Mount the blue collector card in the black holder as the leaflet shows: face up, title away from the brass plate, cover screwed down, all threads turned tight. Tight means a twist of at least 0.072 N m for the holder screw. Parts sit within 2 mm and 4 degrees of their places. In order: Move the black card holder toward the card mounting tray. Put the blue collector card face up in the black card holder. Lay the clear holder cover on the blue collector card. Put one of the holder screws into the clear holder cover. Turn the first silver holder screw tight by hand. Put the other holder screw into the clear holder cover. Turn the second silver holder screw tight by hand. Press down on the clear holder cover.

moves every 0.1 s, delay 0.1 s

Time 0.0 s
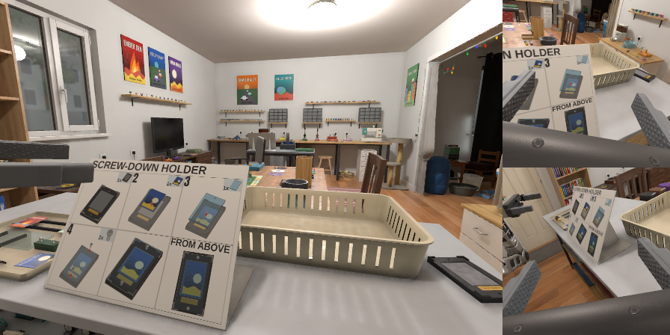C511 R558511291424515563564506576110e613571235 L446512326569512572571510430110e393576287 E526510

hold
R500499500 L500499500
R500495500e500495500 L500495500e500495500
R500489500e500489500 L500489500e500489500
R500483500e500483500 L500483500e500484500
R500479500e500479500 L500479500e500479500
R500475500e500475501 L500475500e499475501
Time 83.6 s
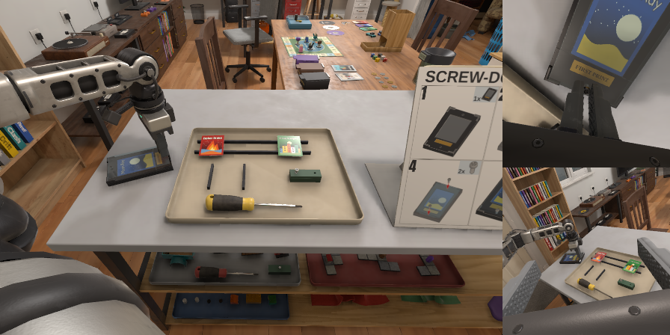C544 R567498285434515574575505566110e614557220 L444602372499600500444500583008e402539313 E534543

L500500500500549500500e499495500
L500500500500559500500
L500500500500559500500
L500500500500559500500
L500500500499559500500
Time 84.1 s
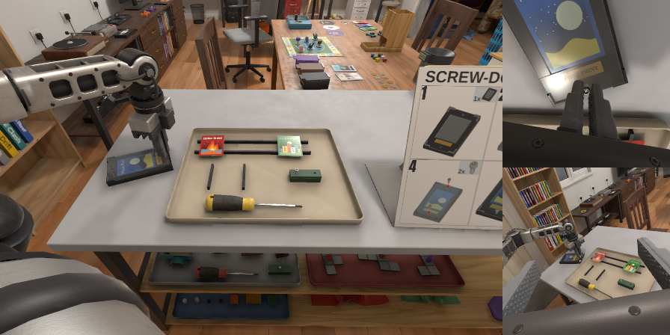C544 R567498285434515574575505566110e614557220 L444602372500600501530499595008e402538313 E534543

L500500499499559500500
L500500499500559500500
L500500500500559500500
L500500500500559500500
L500500500500559500500
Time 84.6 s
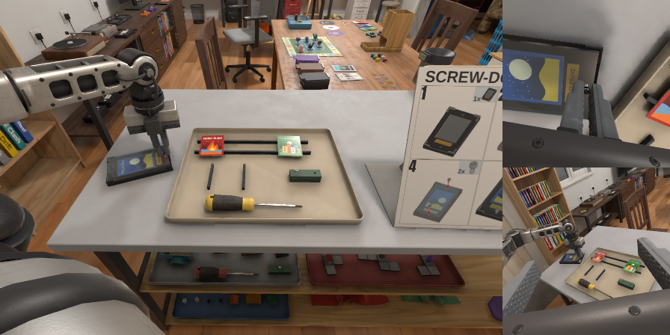C544 R567498285434515574575505566110e614557220 L444602372500600500599500517008e402538313 E534543

L500500500500559500500
L499500500500559500500
L499500500500559500500
L499500500500559500500
L500500500500559500500
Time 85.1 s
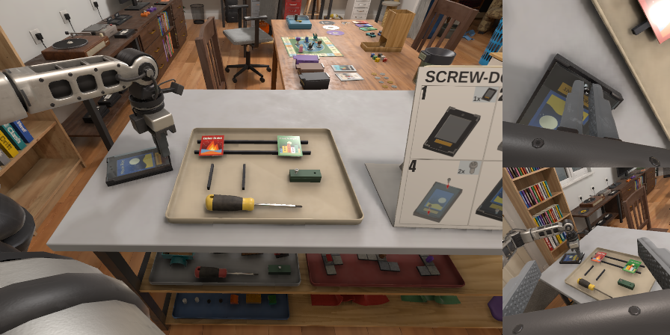C544 R567498285434515574575505566110e614557220 L444602372500600500560500420008e402538313 E534543

L500500500500559500500
L500500500500559501500
L500500500500559501500
L500500500500559500500
L500500501500559500500
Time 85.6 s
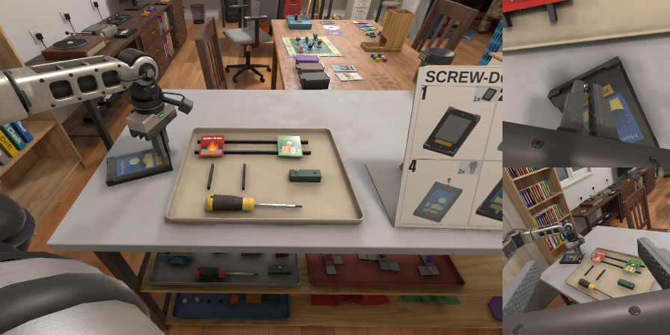C544 R567498285434515574575505566110e614557220 L444602372500600501455500410008e402539313 E534543

L500500501500559500500
L500500500500559500500
L500500500500559500500
L500500500500559500500
L500500500500555500510
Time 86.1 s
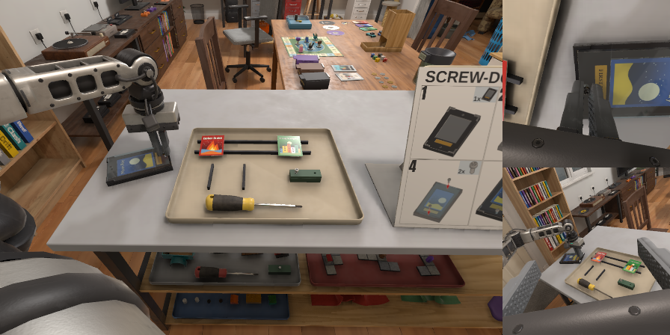C544 R567498285434515574575505566110e614557220 L444602372500600501400500499008e402539313 E534543

L500500500500535501508
L500500500500513501500
hold
L500500500500496500500
L500500500500475500500
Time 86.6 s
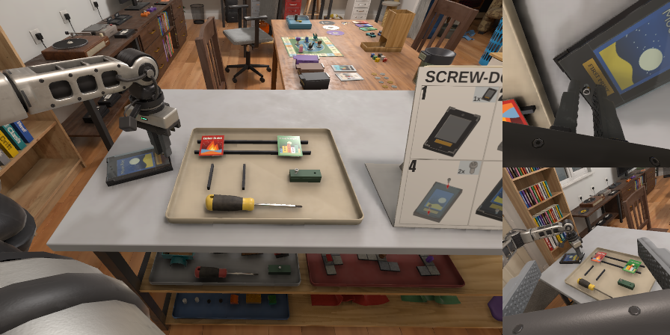C544 R567498285434515574575505566110e614557220 L444602372500600501408499540016e402539313 E534543

L500500500500453500500
L500501500500443500500e500496501
L500501500500441499500
L500499501500441499500
L500500500500441500500
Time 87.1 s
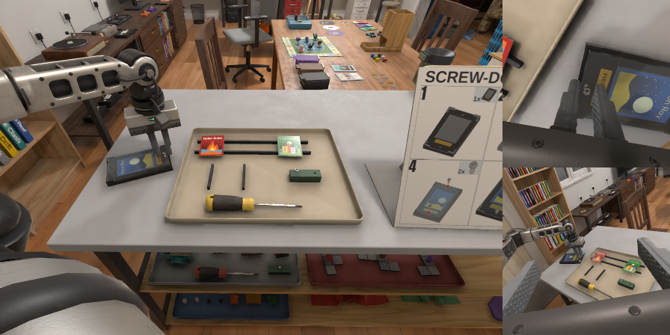C544 R567498285434515574575505566110e614557220 L444602372500600501407500463016e402538313 E534543

L500500500500441500500
L500500499500441500500
L500500500500441500500
L500500500501441500500
L500500500501441500500
